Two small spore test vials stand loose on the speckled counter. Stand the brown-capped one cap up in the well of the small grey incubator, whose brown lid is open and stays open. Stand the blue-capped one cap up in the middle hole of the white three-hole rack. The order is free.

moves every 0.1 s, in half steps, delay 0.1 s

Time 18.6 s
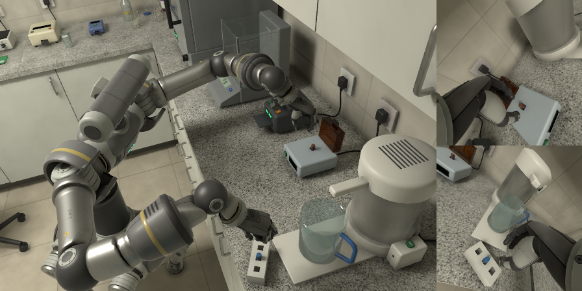C541 R505684374500600500600500503023t512522605i520557605m505558605r492534556l482533550e411659345 L551678469501600500401500515023t513478604i520443605m505443605r492466555l482467550e490653540

hold
hold
hold
hold
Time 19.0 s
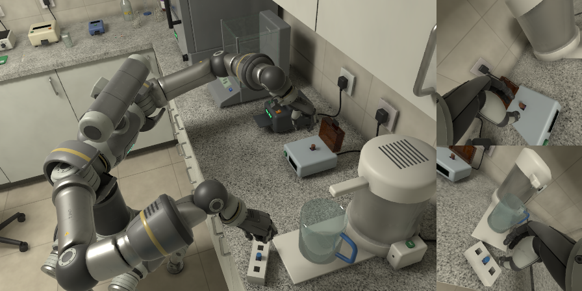C541 R505684374500600500600500503023t512522605i520557605m505558605r492534556l482533550e411659345 L551678469501600500401500515023t513478604i520443605m505443605r492466555l482467550e490653540

hold
hold
hold
hold
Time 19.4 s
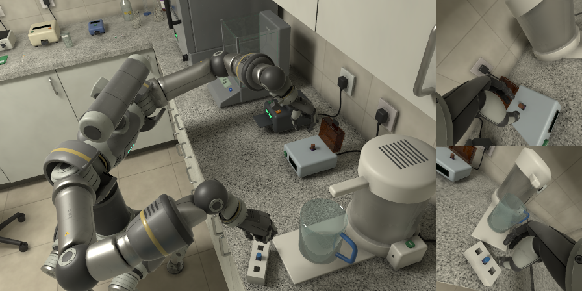C541 R505684374500600500600500503023t512522605i520557605m505558605r492534556l482533550e411659345 L551678469501600500401500515023t513478604i520443605m505443605r492466555l482467550e490653540

hold
hold
hold
hold
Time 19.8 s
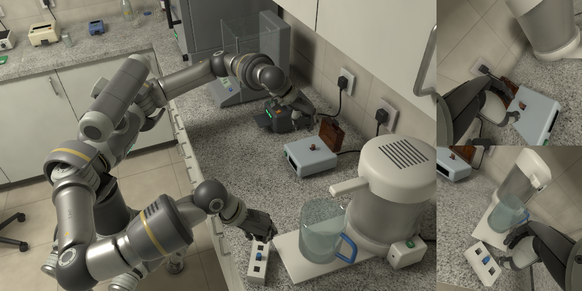C541 R505684374500600500600500503023t512522605i520557605m505558605r492534556l482533550e411659345 L551678469501600500401501515023t513478604i520443605m505443605r492466555l482467550e490653540

hold
hold
hold
hold
